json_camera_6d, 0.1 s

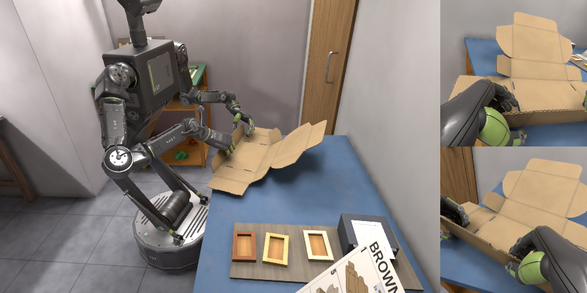R 27 5 1178, 19 47 86, 97 1 -22, 0, tips 17 43 123, 22 56 125, 4 55 124, -13 52 121, -28 54 109. L 106 -66 1313, -16 95 -28, -96 -9 27, 40, tips 15 -19 124, 21 -74 125, 4 -74 125, -12 -75 122, -25 -78 109. Base. Camera 694, -6 -84 -54
{"right": {"position": [0.027, 0.005, 1.178], "rotation": [0.117, -0.882, 0.457, 0.975, 0.013, -0.224], "gripper": 0.000, "thumb": [0.017, 0.043, 0.123], "index": [0.022, 0.056, 0.125], "middle": [0.004, 0.055, 0.124], "ring": [-0.013, 0.052, 0.121], "little": [-0.028, 0.054, 0.109]}, "left": {"position": [0.106, -0.066, 1.313], "rotation": [-0.226, -0.314, -0.922, -0.960, -0.088, 0.266], "gripper": 0.040, "thumb": [0.015, -0.019, 0.124], "index": [0.021, -0.074, 0.125], "middle": [0.004, -0.074, 0.125], "ring": [-0.012, -0.075, 0.122], "little": [-0.025, -0.078, 0.109]}, "base": [0.000, 0.000, 0.000]}

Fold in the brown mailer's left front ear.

{"right": {"position": [0.027, 0.004, 1.178], "rotation": [0.123, -0.885, 0.450, 0.976, 0.026, -0.217], "gripper": 0.000, "thumb": [0.021, 0.078, 0.101], "index": [0.020, 0.037, 0.115], "middle": [0.004, 0.047, 0.120], "ring": [-0.011, 0.047, 0.118], "little": [-0.028, 0.054, 0.109]}, "left": {"position": [0.105, -0.064, 1.315], "rotation": [-0.219, -0.318, -0.922, -0.961, -0.096, 0.261], "gripper": 0.040, "thumb": [0.015, -0.019, 0.124], "index": [0.022, -0.074, 0.125], "middle": [0.004, -0.074, 0.125], "ring": [-0.012, -0.075, 0.122], "little": [-0.029, -0.077, 0.110]}, "base": [0.000, 0.000, 0.000]}
